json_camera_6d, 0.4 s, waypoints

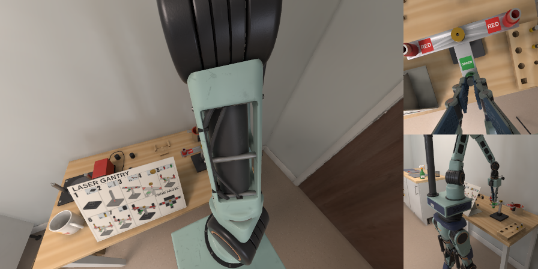R 47 104 699, -4 61 79, 93 -26 25, 12. Base. Camera 784, 0 -70 -71
{"arm": {"position": [0.047, 0.104, 0.699], "rotation": [-0.362, -0.747, 0.558, 0.931, -0.261, 0.254], "gripper": 0.012}, "base": [0.000, 0.000, 0.000]}

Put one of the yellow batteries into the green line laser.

{"arm": {"position": [0.047, 0.104, 0.699], "rotation": [-0.362, -0.747, 0.558, 0.931, -0.261, 0.254], "gripper": 0.027}, "base": [-0.001, 0.000, 0.000]}
